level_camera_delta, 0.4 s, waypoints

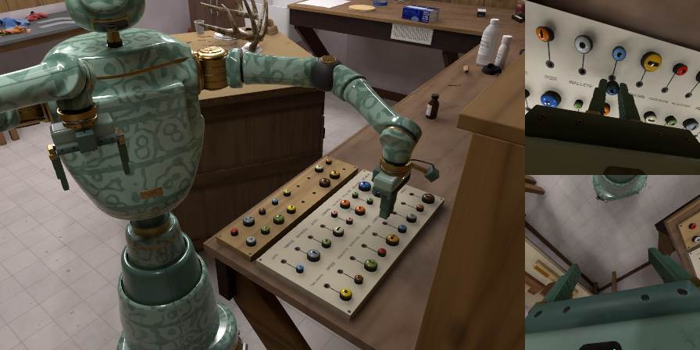R -355 463 732, 0 100 0, 89 0 45, 110. L 293 658 844, -1 100 0, -63 -1 -77, 19. Base. Camera 699, -1 54 84, 100 3 0

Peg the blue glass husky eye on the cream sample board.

R500500500 L502510500500501499481 B500500499
